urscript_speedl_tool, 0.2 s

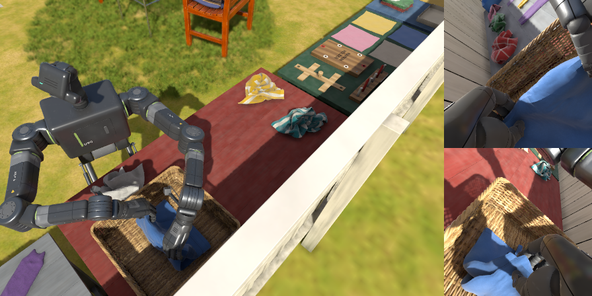R -278 1037 474, 6 99 -10, 77 1 64, 1, tips 17 54 118, 21 72 125, 3 68 126, -12 66 122, -28 69 109. L -136 1039 370, 12 99 -5, 62 -3 78, 3, tips 19 -56 118, 20 -77 125, 4 -72 126, -13 -70 121, -28 -73 109. Base. Camera 1951, 1 79 61, 100 -2 0

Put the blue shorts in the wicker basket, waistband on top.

speedl(in_tool([0.000, -0.053, 0.054, 0.03, 0.04, 0.00]), a=5) # right
rq_move(255) # right
set_thumb([0.000, 0.000, 0.000]) # right
set_index([0.000, 0.000, 0.000]) # right
set_middle([0.000, 0.000, 0.000]) # right
set_ring([0.000, 0.000, 0.000]) # right
set_little([0.000, 0.000, 0.000]) # right
speedl(in_tool([0.011, -0.057, 0.052, -0.06, 0.04, 0.02]), a=5) # left
rq_move(254) # left
set_thumb([0.000, 0.000, 0.000]) # left
set_index([0.000, 0.000, 0.000]) # left
set_middle([0.000, 0.000, 0.000]) # left
set_ring([0.000, 0.000, 0.000]) # left
set_little([0.000, 0.000, 0.000]) # left
set_base([0.000, 0.000, 0.00])
